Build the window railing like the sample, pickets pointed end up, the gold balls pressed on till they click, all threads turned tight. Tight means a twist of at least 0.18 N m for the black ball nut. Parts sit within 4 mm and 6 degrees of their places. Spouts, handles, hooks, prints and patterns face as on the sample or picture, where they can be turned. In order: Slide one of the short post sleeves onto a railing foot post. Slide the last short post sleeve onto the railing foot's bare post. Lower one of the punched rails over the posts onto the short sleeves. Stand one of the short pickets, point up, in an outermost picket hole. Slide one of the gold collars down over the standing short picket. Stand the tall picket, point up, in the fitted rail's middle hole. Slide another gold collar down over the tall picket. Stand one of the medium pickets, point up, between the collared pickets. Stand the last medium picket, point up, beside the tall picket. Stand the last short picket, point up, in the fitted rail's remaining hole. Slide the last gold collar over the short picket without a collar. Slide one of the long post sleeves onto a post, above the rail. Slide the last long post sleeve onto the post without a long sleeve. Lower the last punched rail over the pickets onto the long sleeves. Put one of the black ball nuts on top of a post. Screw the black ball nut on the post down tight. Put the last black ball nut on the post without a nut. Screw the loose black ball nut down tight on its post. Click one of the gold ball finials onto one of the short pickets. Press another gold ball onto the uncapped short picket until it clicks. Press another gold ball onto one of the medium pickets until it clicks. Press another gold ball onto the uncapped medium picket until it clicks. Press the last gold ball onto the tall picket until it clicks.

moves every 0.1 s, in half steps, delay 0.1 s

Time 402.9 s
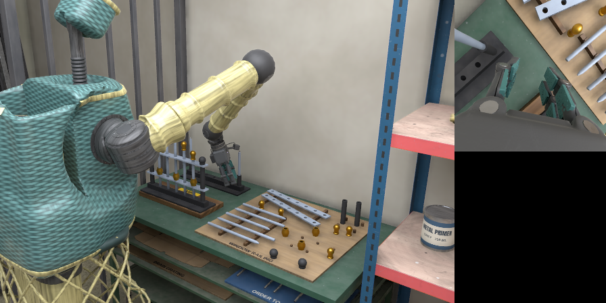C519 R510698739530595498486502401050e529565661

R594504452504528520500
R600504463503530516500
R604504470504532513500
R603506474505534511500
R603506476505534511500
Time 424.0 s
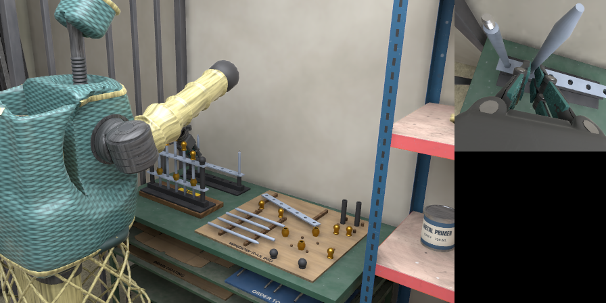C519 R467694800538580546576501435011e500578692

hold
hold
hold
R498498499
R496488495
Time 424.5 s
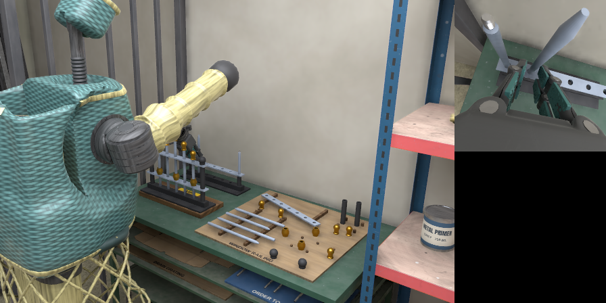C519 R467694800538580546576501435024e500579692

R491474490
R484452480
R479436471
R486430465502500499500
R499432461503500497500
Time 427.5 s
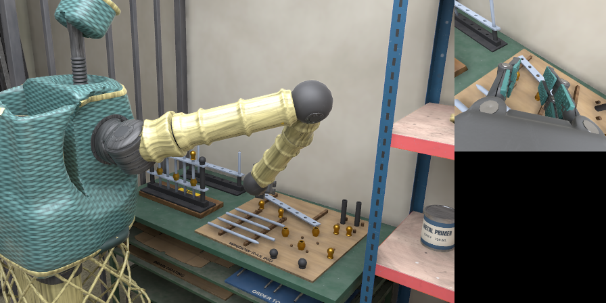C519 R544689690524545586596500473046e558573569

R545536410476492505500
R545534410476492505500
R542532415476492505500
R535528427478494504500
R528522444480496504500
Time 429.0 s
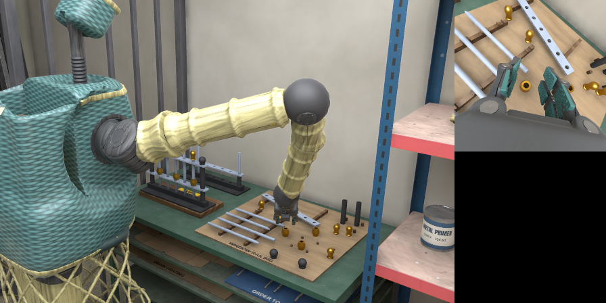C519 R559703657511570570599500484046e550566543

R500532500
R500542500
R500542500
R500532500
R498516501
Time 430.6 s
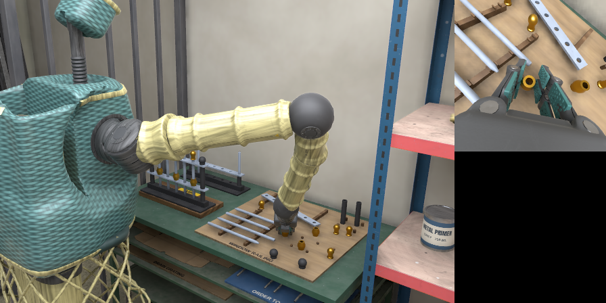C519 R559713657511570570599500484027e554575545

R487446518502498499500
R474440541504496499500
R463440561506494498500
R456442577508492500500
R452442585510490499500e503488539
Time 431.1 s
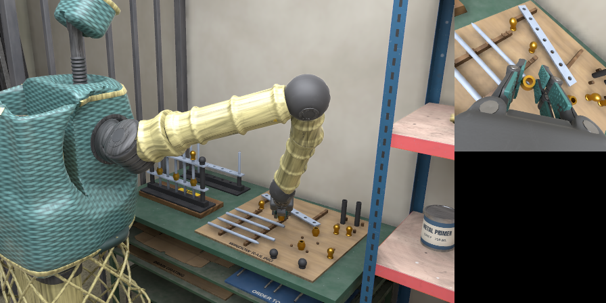C519 R553697668510567573599500487027e552562553

R447444584512490499500e504494536
R447448584515490500500e507498540
R448450588515488500500e508502543
R447452590513486501500e510506543
R446454588515486500500e510514543
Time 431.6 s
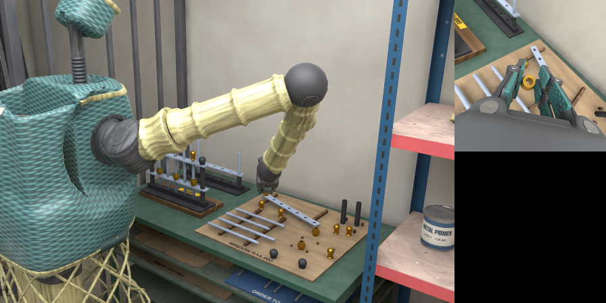C519 R539682691502559581600500498027e553560567

R446456586515486502500e512520542
R446458588515484502500e515530537
R447460590515482502500e517536537
R445462591515482502500e519548536
R443464591515480502500e523562535
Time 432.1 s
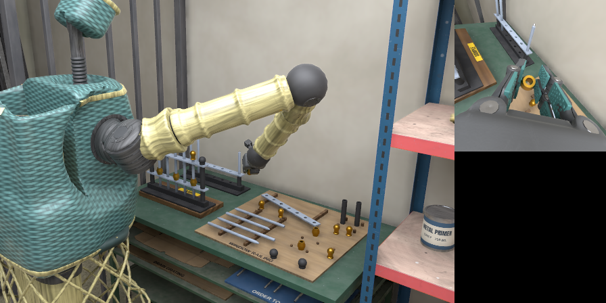C519 R525671716489548587599500512027e557566580

R443468591515476502500e525582535
R445472589513474502500e525592530
R452478578509474504500e522602527
R459482566507476502500
R461484561504478501500
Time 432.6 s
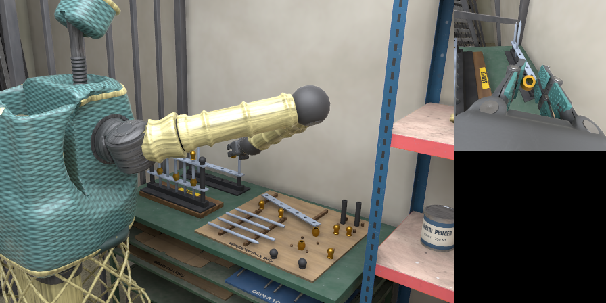C519 R511664738471540587595500532027e561582589

R456484571500474500500
R450484585496470499500e500604571
R446484593493470496500e490564595
R439482593490470493500
R439482591488472489500
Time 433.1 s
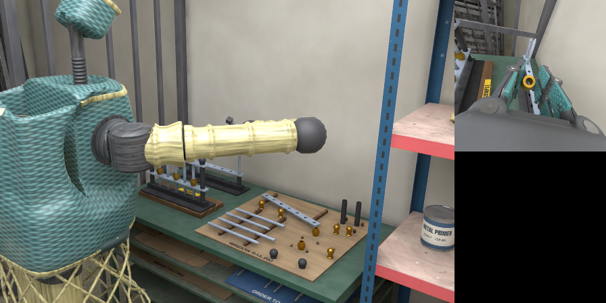C519 R499660759450543575583500555027e562607605

R439486591488474487500
R441484592487474485500
R441488592485476484500e444476629
R443492589487476483500
R444494587489478482500
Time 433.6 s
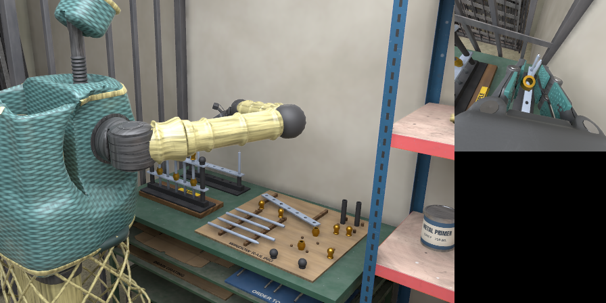C519 R483656785439558554566500575027e551605640

R453498574491480484500
R460504557492484488500
R474504539495490491500
R486502523498494494500
R494500508
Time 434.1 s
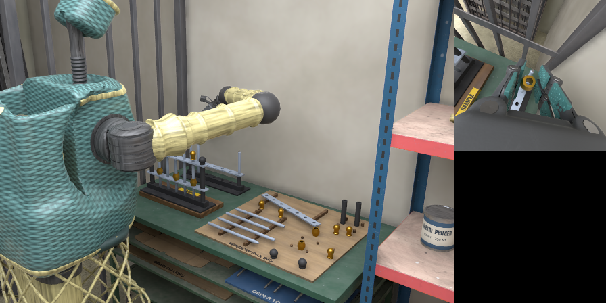C519 R471656804439570537551500586027e533601667

R498500501499500498500
hold
hold
hold
hold
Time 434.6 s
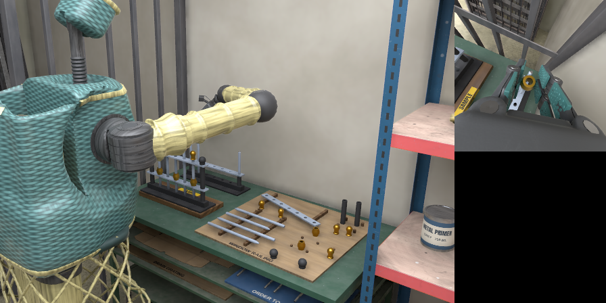C519 R470656804439571536551500586027e533600668

R502498499
R502500501
hold
hold
hold
R499506496
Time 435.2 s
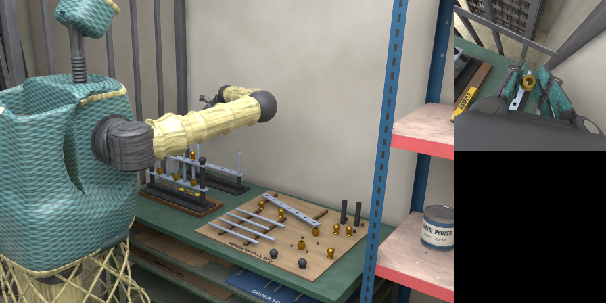C519 R471656804439571536551500586027e533601668

R499514496501500502500e504520499
R499522498
R500526500
R500528500
R498532501
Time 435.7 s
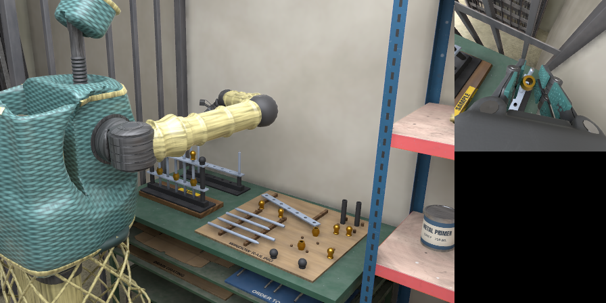C519 R471662804438570536550500586027e533605668

R498546501
R500562500
R500570500e497544503
R499568498e497546503
R499568498e495540504
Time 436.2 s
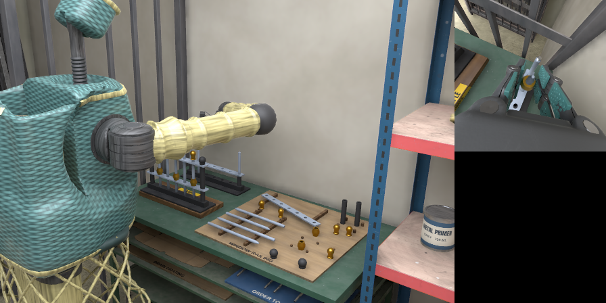C519 R471679804438570536550500586027e532615669

R500564500e494538502
R498556501
R498546501
R500530500
R499518498
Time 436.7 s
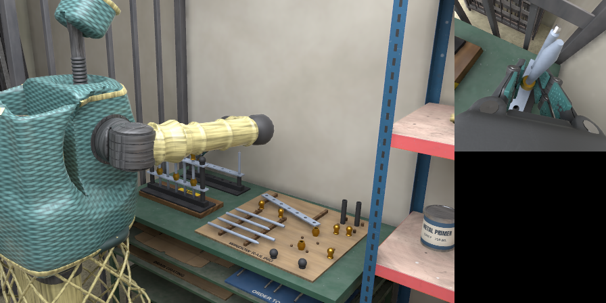C519 R471693804438570536550500586027e531623670

R499508498
R500502500
hold
hold
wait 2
R500500500500500500513
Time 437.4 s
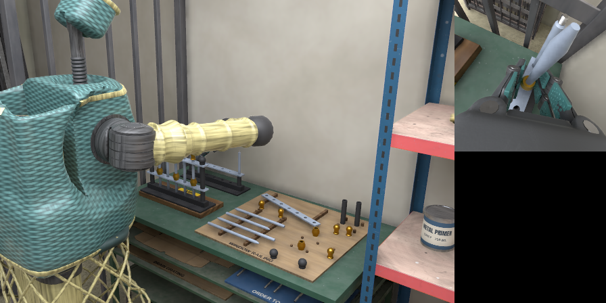C519 R471694804439570536551500586027e531624670

hold
hold
hold
R503494497
R512486492
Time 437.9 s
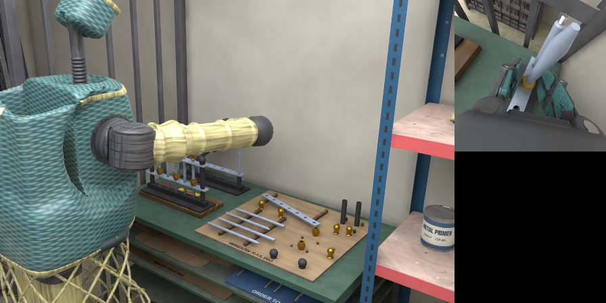C519 R471694804439570536551500586040e530624670

R527474484
R541460476
R550452471e533478463
R549454473
R539464470499500496500
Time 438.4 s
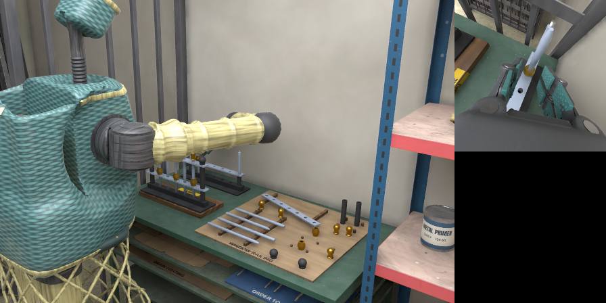C519 R482684798439570536551500586040e538618662

R531474462495500489500
R530478446489500482500
R534478424485500475500e526418459
R540478407483500471490
R544482400481500470500
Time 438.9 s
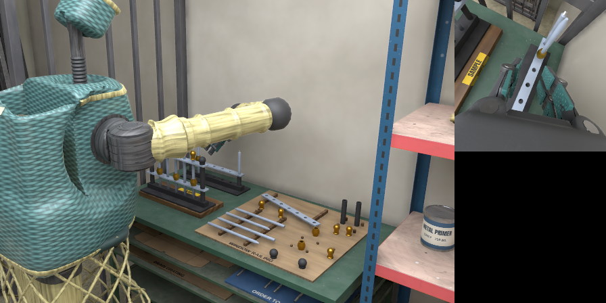C519 R491677780453583529551499586039e545599651

R541486398480500468500e512404455
R539490399480500468500
R539496397481502470500
R537500398482504472500e499422461
R535506396482504472500e498434463
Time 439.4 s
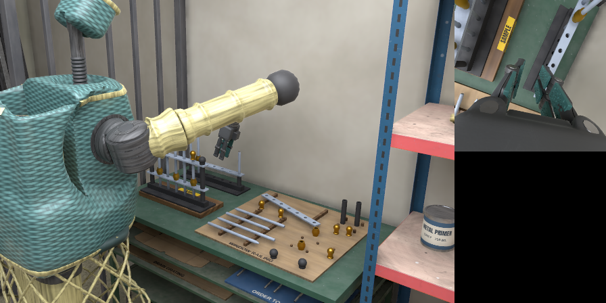C519 R500675755476596517553499585030e547578640

R533510397482504472500e494438466
R530516396482504472500e490442474
R530522396480504475500e488448479
R526526397480506475500e486454487
R525530399480506473500e484462496
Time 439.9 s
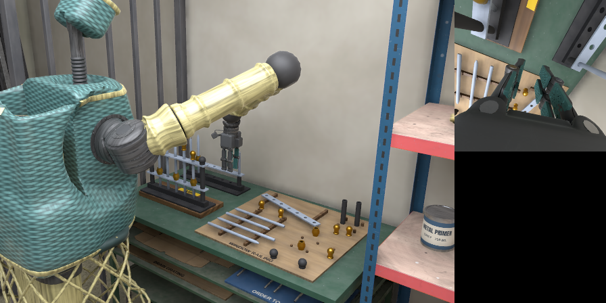C519 R508680727500600501557499583030e546562630

R523532400480506473500e481466506
R522536398480506473500e478468511
R521534398480506473500e476472519
R521534398477506471500e475480530
R521536398475506470500e476488538
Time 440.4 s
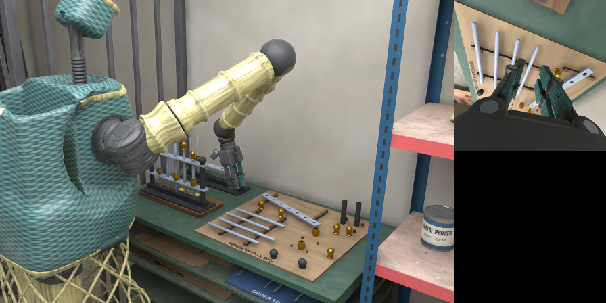C519 R514689699524596483561499579030e541553630

R521536400475506470500e475496545
R522534402477504471500e475502549
R520534403477504471500e478510552
R516532412478502473500e480520554
R513526430481502478500e484522546
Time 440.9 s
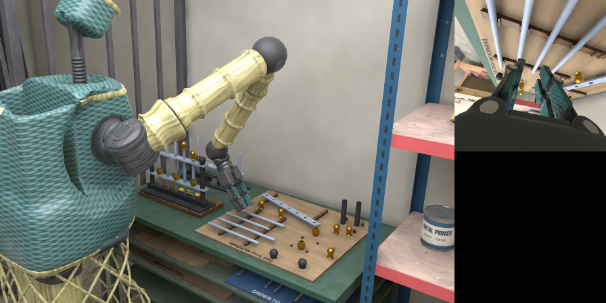C519 R520699669548579461565499576030e535553643

R510520449485502485500
R505512467491500490500
R503508482
R500502494497500497500
hold
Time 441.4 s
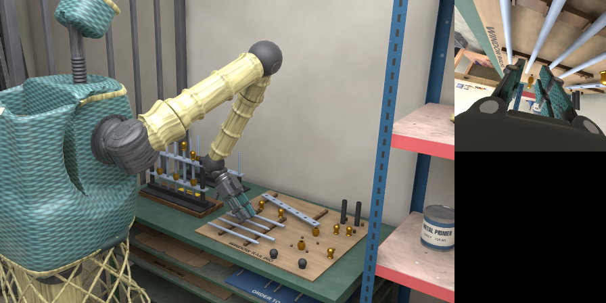C519 R521703661554571455565499576030e533556649

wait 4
R498500501
hold
hold
hold
R500512500
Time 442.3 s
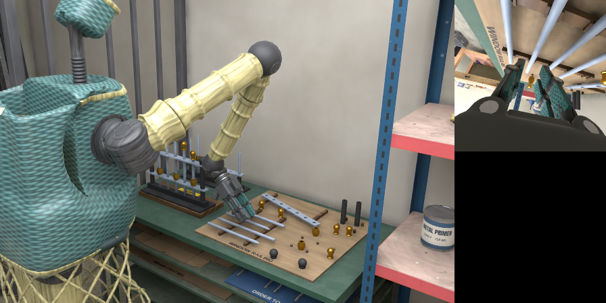C519 R521703661554571454565499576030e533556650

R500528500
R500540500e510538514
R500546500
R500538500
R500524500
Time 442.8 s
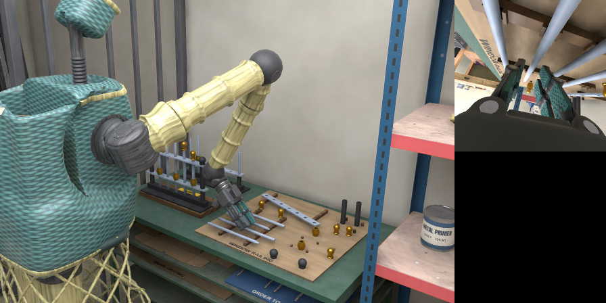C519 R522713661554571454565500576030e534565654

R498510501
hold
hold
R500500500501500502470
hold
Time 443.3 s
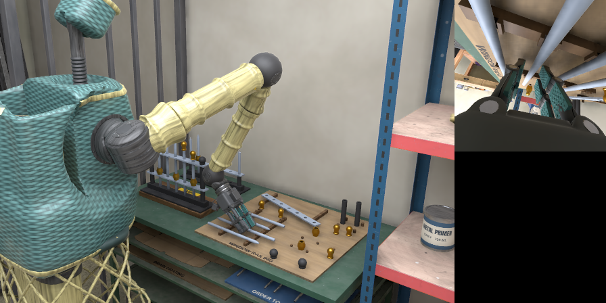C519 R521714661554571454565500576030e534566655

hold
hold
hold
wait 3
R498486501
R498474501e499478488
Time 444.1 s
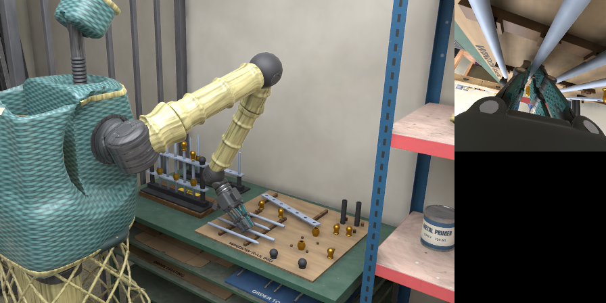C519 R522714661553571455565500576011e534566654

R499468502e501474483
R498466507502500501500e501472481
R493466525506502507500e503470474
R486464546512506513500e508468462
R478456569518510520500e514464448
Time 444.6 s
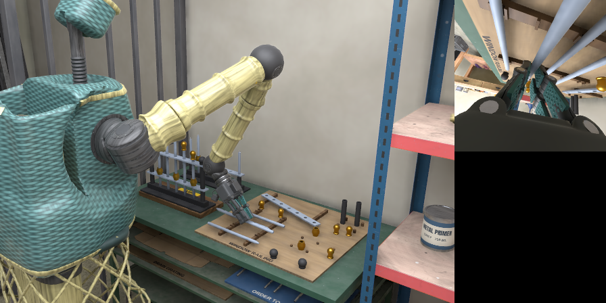C519 R520705665550575457566500575011e534559650

R474448583522510525500e520466438
R474444589524510526500e521474436
R475444593526512526500e522482439
R473446595528512525500e522492448
R473446595528512525500e520498455
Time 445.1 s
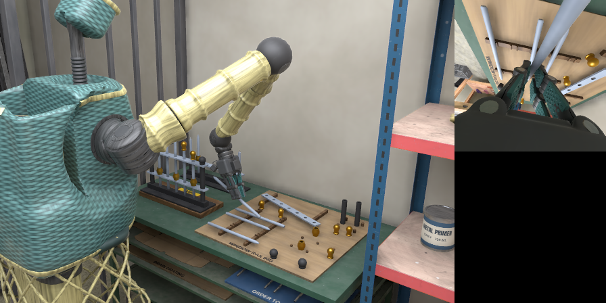C519 R514691688527592471573499568011e539552635

R473448595528512525500e518504461
R473448595528512525500e518510468
R472450598529512523500e518514476
R473450600531514522500e516518483
R473454600531514522500e514520490
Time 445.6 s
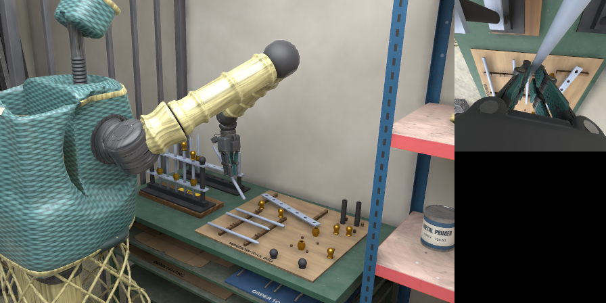C519 R506675717502600498582499558011e544554625

R473456600531514522500e512522497
R473458601531514520500e509522504
R471460602533514520500e507524510
R469468603533514520500e505526517
R472474604534512517500e503528524
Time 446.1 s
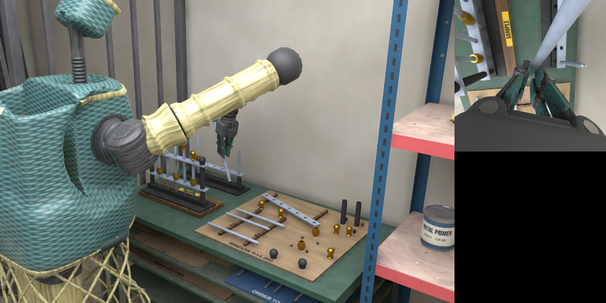C519 R500665742487596524588500548011e546558626

R472484606534512517500e500530529
R474492603534512517500e497532534
R475502601535512515500e495536541
R478508596535510513500e492532544
R480512583531508512500
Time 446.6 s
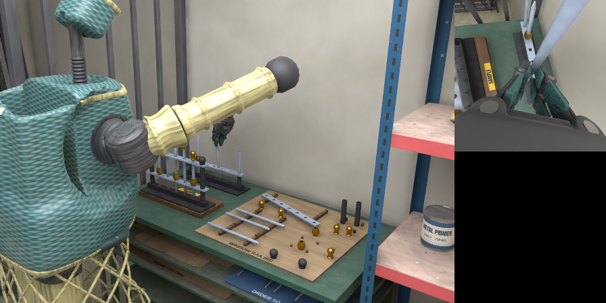C519 R493663772478580556593500538011e545568638

R486512567524506510500
R490510545516504506500
R495508526509504504500
R495504512505502503500
hold
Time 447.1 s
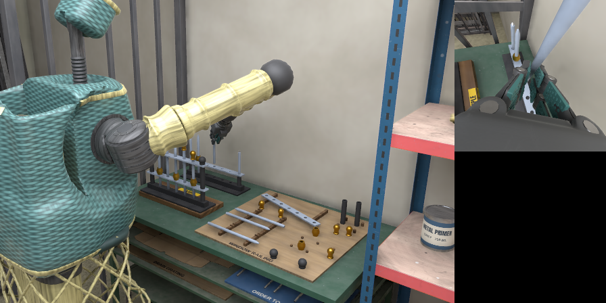C519 R491666784476570567594500534011e542571645

hold
hold
R500506500502500501500
R502516499504500501500
R502522499
R500524500e500512506
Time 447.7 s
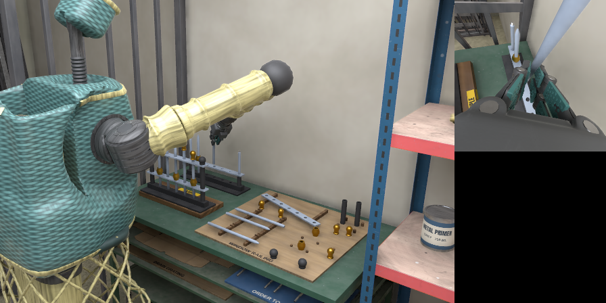C519 R492668784475569568594500534011e542571646

R498528501
R500534500
R500548500e499526517
R498560501
R500558500
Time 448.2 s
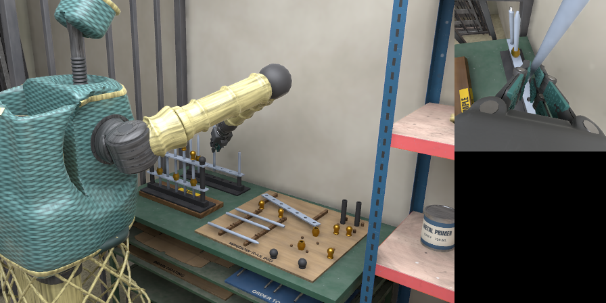C519 R492677784475569568594500534011e542576649

R501546498
R499532498
R500518500
hold
R500500500
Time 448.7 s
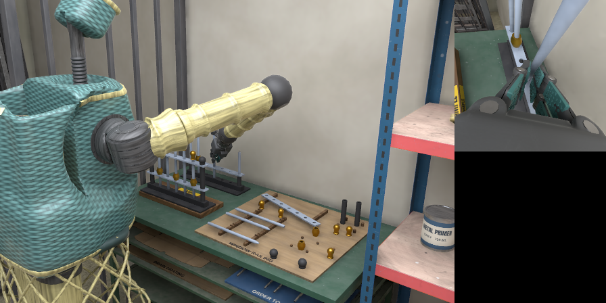C519 R492689784475569568594500534011e543585651

hold
hold
R500500500500500500513
hold
hold
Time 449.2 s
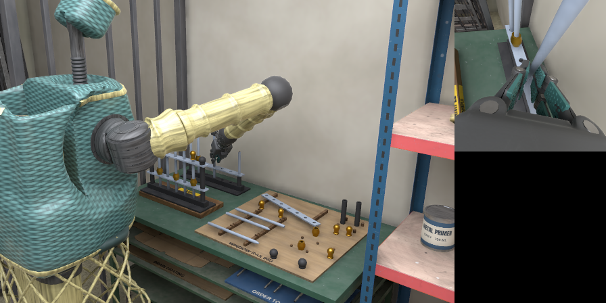C519 R492689784475569568594500534025e543585651

hold
R500494494
R504486484
R509476472
R513466459
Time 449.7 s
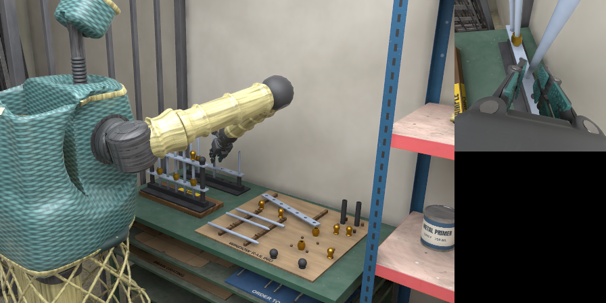C519 R493687782476569568594500534024e544584649

R517460445496506499500
R518460432489514497500
R521464421484522496500
R525464414482528495500
R530466410480530495500
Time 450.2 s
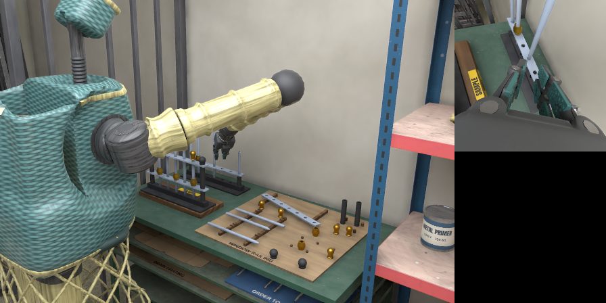C519 R498676761488576564598500519024e551575630

R532466410479532498500
R535470411479534500522e504456443
R538476414481534499500e504462443
R542480415482534501500e502466443
R545484416484536503500e504470441
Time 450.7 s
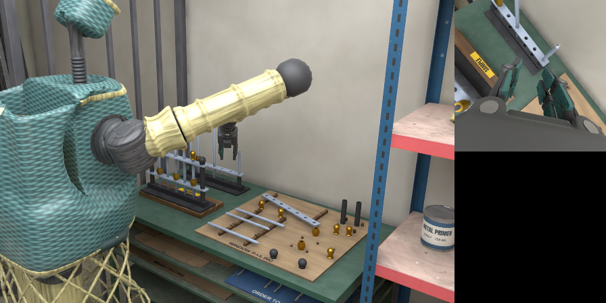C519 R507669740504585553600500491046e552565616

R547488418486536502500e506478440
R550494421488536501500e506488442
R554500422490538503500e507496438
R557506423494538502500e509502437
R559512425498538499500e511508437
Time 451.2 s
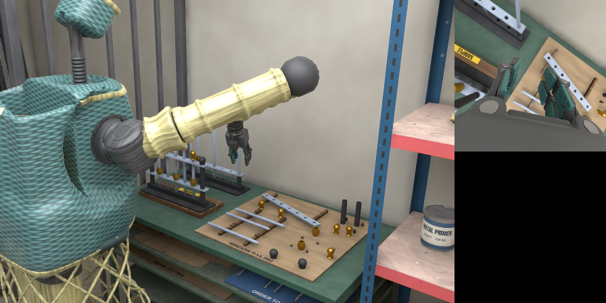C519 R522667715519590540589501455046e555561594

R560520426499538498500e511516438
R559524429501538498500e511524438
R559528429503538497500e509528439
R558532427503538495500e510532441
R556534426504538493500
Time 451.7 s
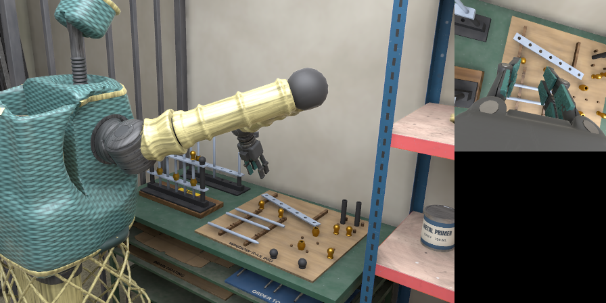C519 R538674695534588533568501427046e557568577

R553536424506538492500
R553540424505536490500
R551540423504536491500
R549540419503536489500e504544449
R547538418503536489500
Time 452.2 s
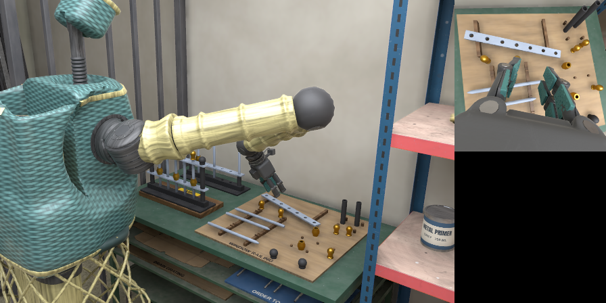C519 R551683676549584524542501409046e558576564

R544540414503536489500
R543538412502536487500
R541540411502536487500
R538538410501536487500
R538536410501536487500e494538458
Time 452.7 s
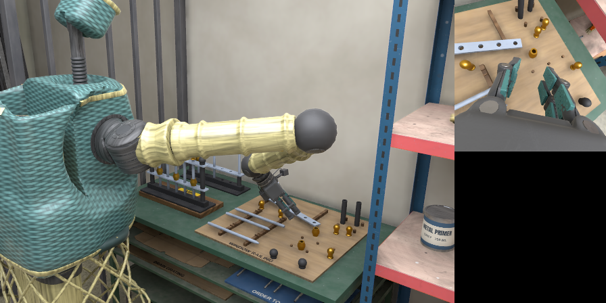C519 R564695649564577505506502400046e557589548

R535532419499530488500e494534464
R526528432497524488500e496526472
R519520451498518492500e496518487
R513512471498512494500
R506504486499508496500
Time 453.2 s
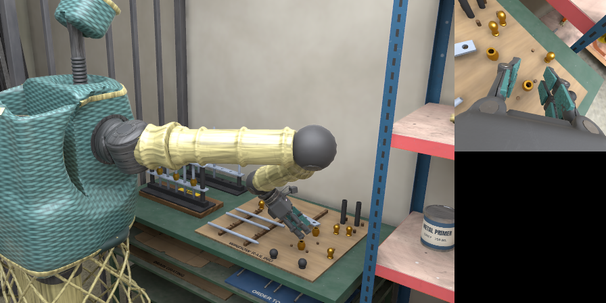C519 R571702632570571491486501401046e556596540

R500502494
hold
hold
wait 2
R499512502
R499526502
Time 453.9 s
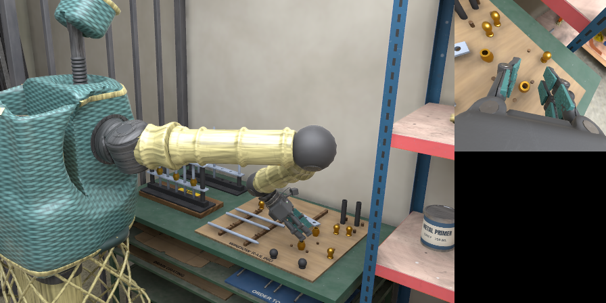C519 R571703631570571489484501401046e556596541

R498538501
R500544500
R500536500
R499522502
R496510501
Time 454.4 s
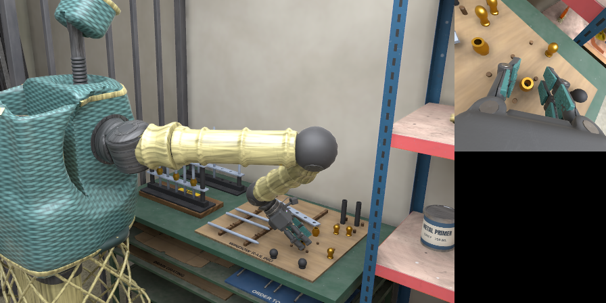C519 R572713631570570489484501401046e559599547

R498502501
hold
R500498500500500500460
R500498500500500500460
R498498501500500500460
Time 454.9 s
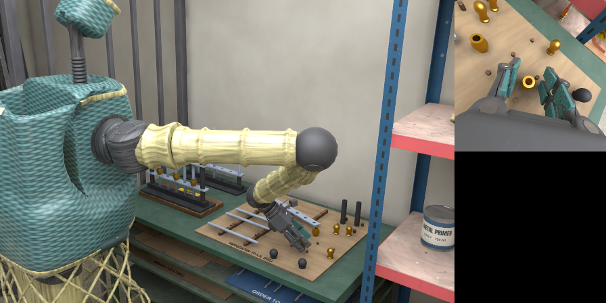C519 R571714631570571489484501401035e559599547

R498500501500500500473
hold
hold
R501486502
R501474502
R498468501
